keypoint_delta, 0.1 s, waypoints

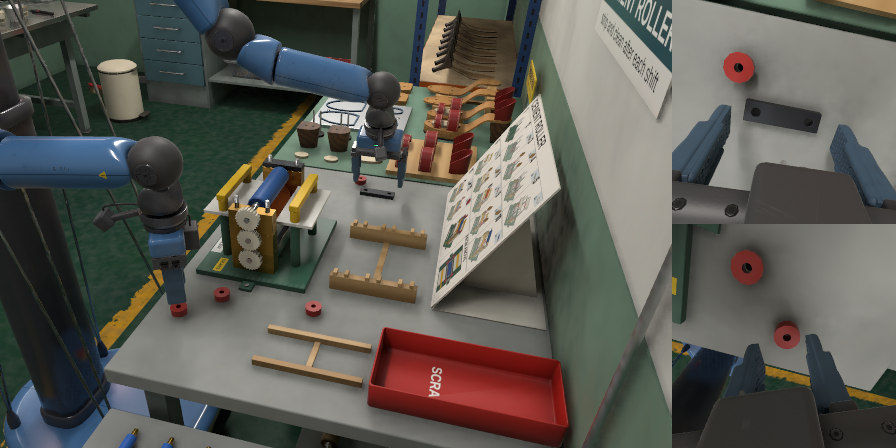R -243 570 691, 0 100 1, 26 1 -97, 39. L 116 577 1109, 5 98 20, 97 -1 -24, 92. Base. Camera 1467, 2 54 84, 100 -3 0

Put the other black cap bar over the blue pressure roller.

R500504499500500498500500498 L500500501500501499500501500 B500500500
